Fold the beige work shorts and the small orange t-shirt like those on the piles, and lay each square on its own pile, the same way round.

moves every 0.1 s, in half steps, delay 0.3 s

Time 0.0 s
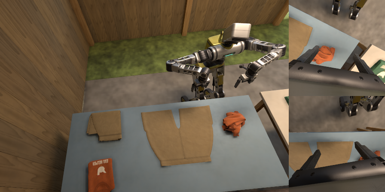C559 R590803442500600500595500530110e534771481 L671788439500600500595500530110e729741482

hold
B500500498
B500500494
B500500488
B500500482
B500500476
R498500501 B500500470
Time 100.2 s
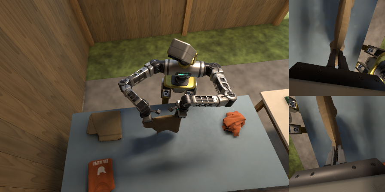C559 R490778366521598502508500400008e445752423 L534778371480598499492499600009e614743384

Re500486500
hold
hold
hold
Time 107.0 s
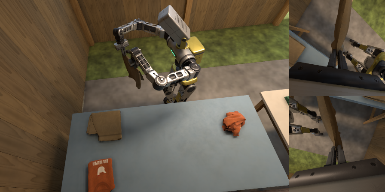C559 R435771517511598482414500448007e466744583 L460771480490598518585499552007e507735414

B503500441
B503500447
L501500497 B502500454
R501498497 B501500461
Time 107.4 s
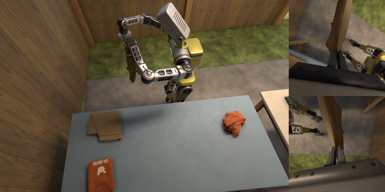C559 R440771548507598480405500470007e483744602 L455771505494598520595499530007e487735428

B501500469
B501500477
R499500498 L499500498 B501500486
L498500497 B501500494
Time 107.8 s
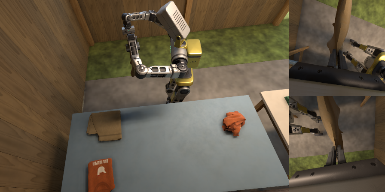C559 R445771562504598480402500482007e497744613 L455771518497598520598500518007e475735440

R499500498 B504500499
L501498497 B510500501
R497500499500500500500 B518500501
B527500500
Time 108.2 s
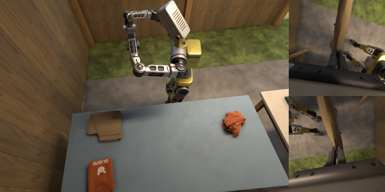C559 R448771568503598479401500487007e502744616 L455771523498598520599500514007e472735444

B534500500
R498500501 B541500500
B547500500
L498500501 B553500500
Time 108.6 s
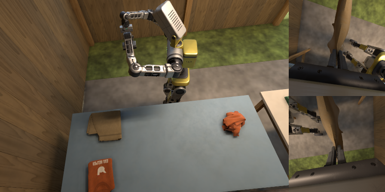C559 R438771568503598480401500487007e494744616 L446771524497598520599500514007e464735444

B557500501
B561500501
B565500500
B568500500
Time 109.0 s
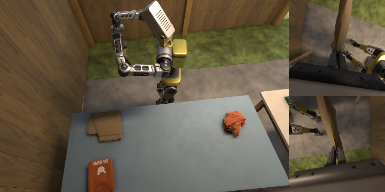C559 R417771570503598479401500487007e474744618 L424771526498598520599500514007e444735446

B569500501
B569500501
B569500500
B568500500
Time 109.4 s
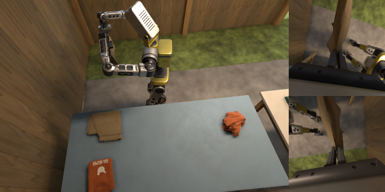C559 R391771572503598480401500487007e445744620 L399771528498598520599500514007e416735448

B566500501
B563500501
B559500500
B554500500
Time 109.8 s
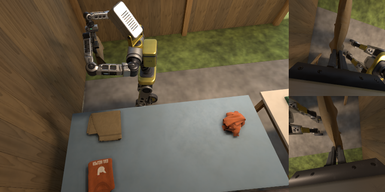C559 R357771574503598479401500486007e414744622 L364771530498598520599499514007e385735450

B548500501
B542500501
B536500500
B529500500
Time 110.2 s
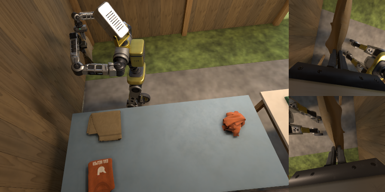C559 R331771576503598479401500486007e388744624 L339771532498598520599499514007e358735452

B521500500
B513500500
hold
B501500503
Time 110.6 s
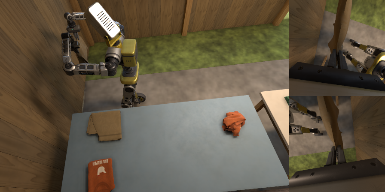C559 R317771577503598479401501486007e371744626 L325771533498598520599499514007e342735453

B501500508
B502500515
R497500499500500500500 B503500521
B504500527
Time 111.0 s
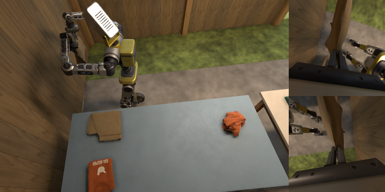C559 R314771577503598479401500485007e367744626 L322771533497598520599500515007e339735453

L501500497 B505500533
R499500498 B505500539
B505500545
B506501550
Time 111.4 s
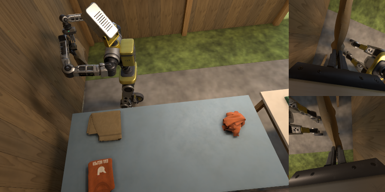C559 R308771568505598480402500478007e360744622 L320771525496598520598500522007e342735448

B507501555
B508500559
B508500563
R500498500500498500500 L502498499 B508501567
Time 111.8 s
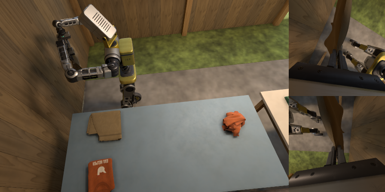C559 R299771550508598481407500465007e344744611 L317771509493598519593500536007e350735437

B508501571
L501498497 B509500575
B510500577
R500500500 B510501579
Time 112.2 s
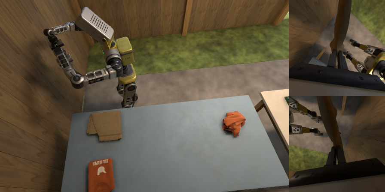C559 R291771524512598483416500446007e323744593 L317771487489598518584499554007e363735423

L502500499500498500500 B510501581
B510501582
B510501582
B510501583
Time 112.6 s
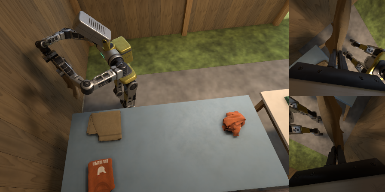C559 R289771490516598486431501427007e304744566 L323771461486598515569499572007e383735410

B510501583
B510501582
B510500581
L500498500 B510500579
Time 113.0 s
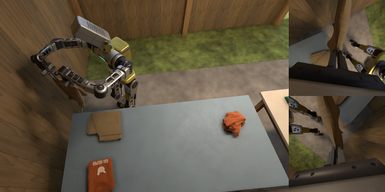C559 R296771455519598490452501412007e291744532 L336771436482598510548499588007e407735402

B510501577
B509501575
B509501572
B508500568
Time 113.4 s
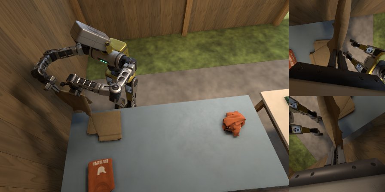C559 R309771428520598495472501404007e287744497 L352771417480598506527499596007e432735400

B508500564
B507500560
B507501555
R498498501 B506501550
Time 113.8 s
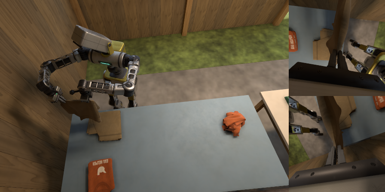C559 R330771401521598500497501400007e291744466 L375771401479598501503499600006e454735404

B506500545
L498498501 B505500540
B504500534
B503500528
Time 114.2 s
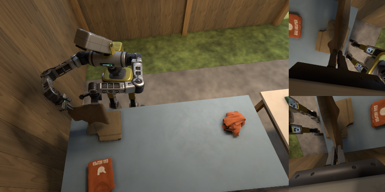C559 R348771386520598503514501401007e299744443 L392771394479598498486499599006e470735410

R499498503 B503500522
L498500501 B502500515
R497500502 B501500509
L498500501
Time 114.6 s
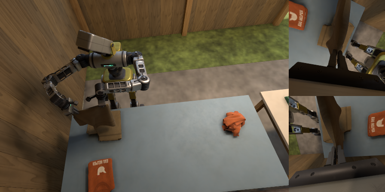C559 R359771379520598505523501403007e305744430 L402771391480598496476499597006e479735415

hold
hold
hold
hold
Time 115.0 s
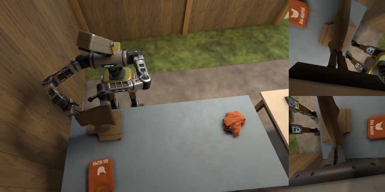C559 R361771378520598506526500403007e307744426 L405771391480598495474499597006e482735417

hold
hold
hold
hold
